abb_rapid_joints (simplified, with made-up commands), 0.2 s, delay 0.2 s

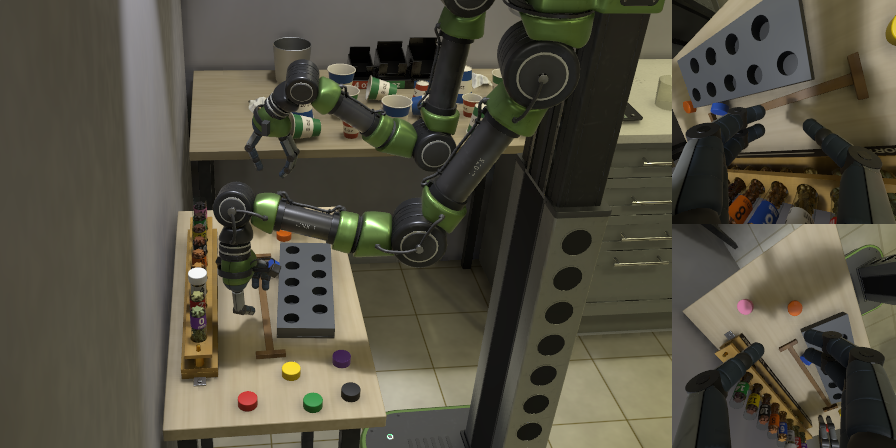R joints -1 -1 126 -16 -87 -159, 479 -244 1075, 0 1 -100, -91 42 1, 43, tips 0 -31 146, 12 30 146, -12 30 146. L joints -12 19 83 -16 -102 -110, 537 102 970, -28 -34 -90, 38 82 -43, 41, tips 0 30 145, 12 -28 147, -12 -28 147. Torso joints 772. Base. Camera 591 1386 1984, -14 -83 -54, -99 13 4
T_ROB_R: MoveAbsJ [-0.9,-1.4,125.8,-15.9,-87.5,-158.9], v10, fine, tool0;
T_ROB_R: g_MoveTo 43.5;
T_ROB_R: Set_thumb [0.0,-30.8,145.6];
T_ROB_R: Set_index [11.5,29.9,146.3];
T_ROB_R: Set_middle [-11.5,29.7,146.3];
T_ROB_L: MoveAbsJ [-11.7,18.9,82.7,-15.9,-102.4,-110.0], v10, fine, tool0;
T_ROB_L: g_MoveTo 41.1;
T_ROB_L: Set_thumb [0.0,29.8,145.3];
T_ROB_L: Set_index [11.5,-28.5,146.5];
T_ROB_L: Set_middle [-11.5,-28.4,146.6];
Set_torso [771.5];
Set_base [0.0,0.0,0.0];

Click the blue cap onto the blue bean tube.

T_ROB_R: MoveAbsJ [8.3,-6.1,130.1,-11.7,-85.3,-164.8], v200, fine, tool0;
T_ROB_R: g_MoveTo 43.6;
T_ROB_R: Set_thumb [0.0,-31.2,145.4];
T_ROB_R: Set_index [11.5,30.0,146.2];
T_ROB_R: Set_middle [-11.5,29.8,146.3];
T_ROB_L: MoveAbsJ [-24.1,28.7,64.0,-17.3,-108.6,-88.4], v400, fine, tool0;
T_ROB_L: g_MoveTo 41.7;
T_ROB_L: Set_thumb [0.0,30.1,145.3];
T_ROB_L: Set_index [11.5,-28.8,146.6];
T_ROB_L: Set_middle [-11.5,-28.7,146.7];
